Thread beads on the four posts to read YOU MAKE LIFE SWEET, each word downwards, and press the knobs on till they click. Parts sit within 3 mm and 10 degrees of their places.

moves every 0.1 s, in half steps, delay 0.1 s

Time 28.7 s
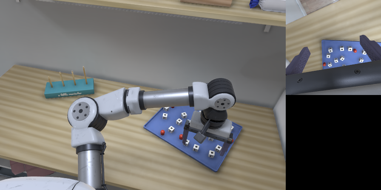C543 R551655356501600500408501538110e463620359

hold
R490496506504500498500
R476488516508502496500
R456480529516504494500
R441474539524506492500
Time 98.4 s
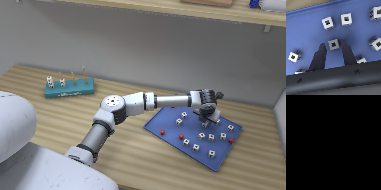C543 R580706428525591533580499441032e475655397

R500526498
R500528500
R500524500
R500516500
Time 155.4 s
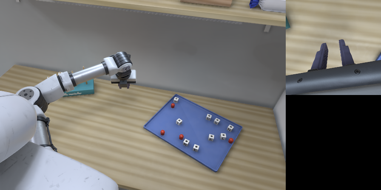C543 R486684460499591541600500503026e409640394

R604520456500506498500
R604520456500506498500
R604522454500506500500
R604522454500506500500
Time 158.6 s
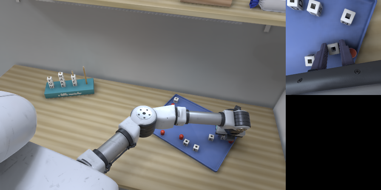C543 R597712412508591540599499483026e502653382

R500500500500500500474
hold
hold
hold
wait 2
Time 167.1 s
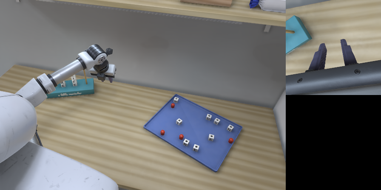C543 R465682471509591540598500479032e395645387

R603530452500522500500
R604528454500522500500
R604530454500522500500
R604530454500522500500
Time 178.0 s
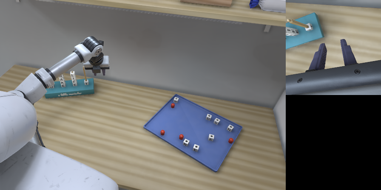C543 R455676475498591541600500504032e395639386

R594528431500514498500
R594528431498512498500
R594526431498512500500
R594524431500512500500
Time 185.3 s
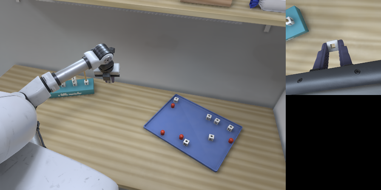C543 R459677472500591541600499501021e395641386

R412484566500488500500
R412484566500488500500
R414484566500488500500
R419484561502488500500
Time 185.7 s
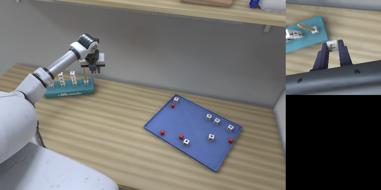C543 R440673486497591541600499510021e396640387

R430486553502490502500
R442490542502492502500
R459492531
R473496521
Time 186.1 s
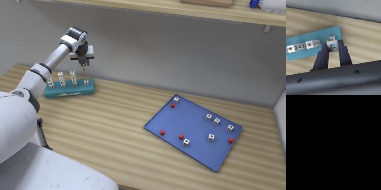C543 R428671495494591541599499515021e400639389

R488498510
hold
hold
hold
R500516500
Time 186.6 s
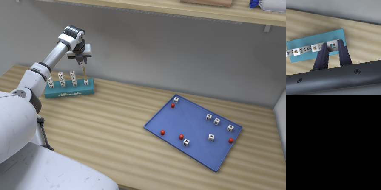C543 R426671497494591542599499515021e400639389

R500532500
R500534500
R500522500
R500510500
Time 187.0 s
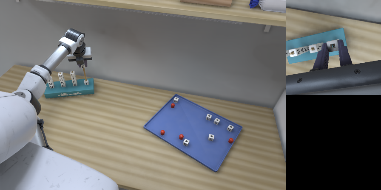C543 R426676497494591542599499515021e399642389

R500504500
hold
hold
R502514500
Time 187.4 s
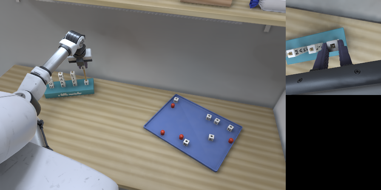C543 R426677497494591542599499515021e399642389

R502534500
R500556500
R498566500
R498570500
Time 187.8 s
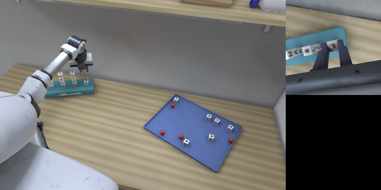C543 R426687497494591541599499515021e397647389

R500562500
R500548500
R500534500500500500511
R500516500
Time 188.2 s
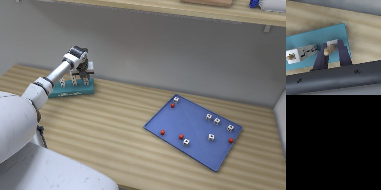C543 R426697497494591542599499515021e397652388

hold
hold
hold
hold
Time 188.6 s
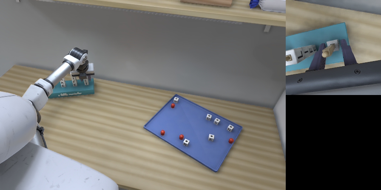C543 R426698497494591542599499515032e396652388

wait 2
R500478500
R500452500
R500422500
R500408500
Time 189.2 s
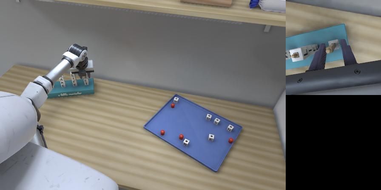C543 R426689497494591542599499515032e397648388

R500410500
R506422497e516468507
R522444488
R545464476500502500500
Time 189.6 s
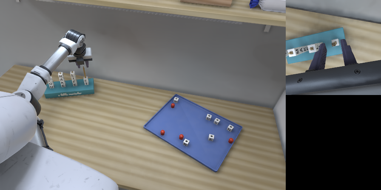C543 R428673496494591541599499515032e399641389

R570488461500504500500
R589506450500508500500
R598518446498508500500
R598522446498508500500
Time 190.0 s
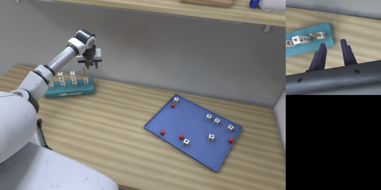C543 R445673486496591542599500511032e398640388

R598524446500510500500
R598524444500510500500
R598524444498508498500
R598524444498508498500
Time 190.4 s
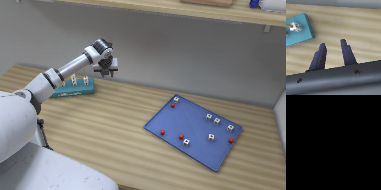C543 R465677474498591542600500505032e401641390

R596524445500510500500
R598522446500510500500
R598522446500508500500
R598524446500508500500
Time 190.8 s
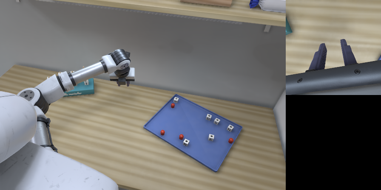C543 R488683461501591542600500498032e407642393

R598524444500510500500
R598522444498510498500
R598522446498510498500e561512522
R598524446500510500500e565514521
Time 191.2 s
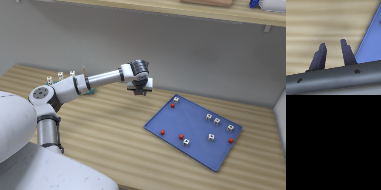C543 R506687451504591541600499492032e418643398

R598524444500508500500
R598522444500508500500
R598522444500510500500
R598524446500510500500
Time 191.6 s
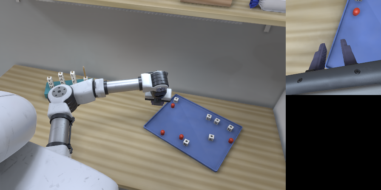C543 R526692440506591541599500485032e433645401

R596524447500508498500
R598522446500508498500
R598522444500510500500
R598522444500510500500
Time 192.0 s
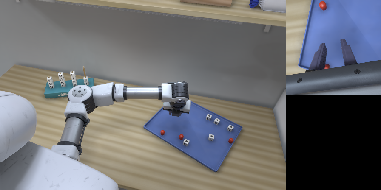C543 R547697428509591540598499479032e451647402

R596522445500508500500
R596524447500508500500
R594524447500510500500
R591520450500510498500
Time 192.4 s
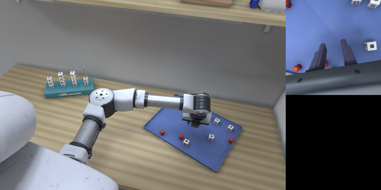C543 R567702417511591539596500473032e470649399

R578516456
R563514465500504500500
R546512474500504500500
R529508483
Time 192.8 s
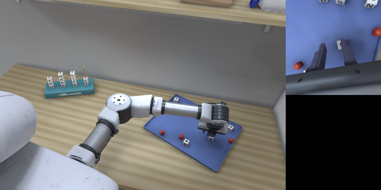C543 R580705409513592538595499469032e483651394

R515504491
hold
hold
hold
R500508502
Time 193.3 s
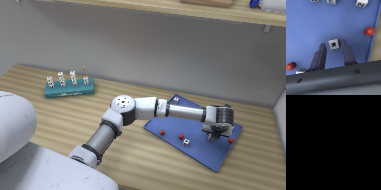C543 R582705408513591538595499469032e484651394

R500518502
R500528500
R500528500
R500522500
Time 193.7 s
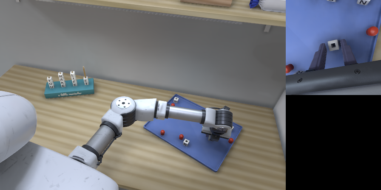C543 R582710408513592538595499469032e484653394

R500516500
hold
hold
hold
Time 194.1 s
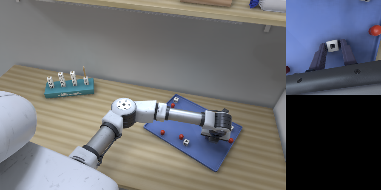C543 R582712408513591538595499469032e484654394

R498500500500500500468
hold
hold
hold
hold
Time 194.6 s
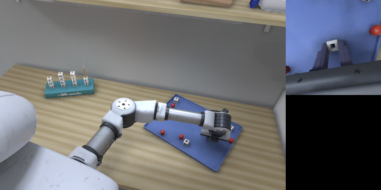C543 R582712408513591538595499469022e484654394

hold
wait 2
R502476500
R500452500
R496434503
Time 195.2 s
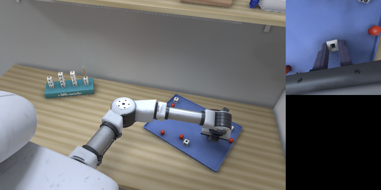C543 R582708408513591538595499469021e484652394

R485432509
R459440523500498500500
R432452538500496500500
R411466550500492500500e420492528
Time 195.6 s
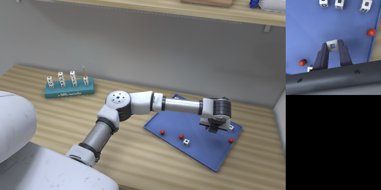C543 R574695413513591539595499470021e476646397

R402476556500490500500
R398484558500490502500
R398484558500492502500
R398484556500492500500
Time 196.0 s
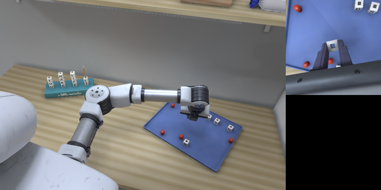C543 R554691424510591540597499476021e457645401

R398484556500490500500
R398484556498490500500
R398484556498490500500
R398484558500490500500
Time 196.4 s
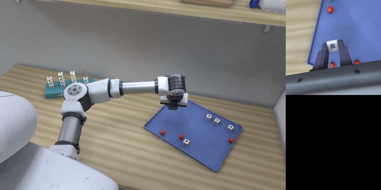C543 R532688436508591540599499483021e438643402

R398484558500490502500
R398484556500492502500
R398484556500492500500
R398484556500490500500
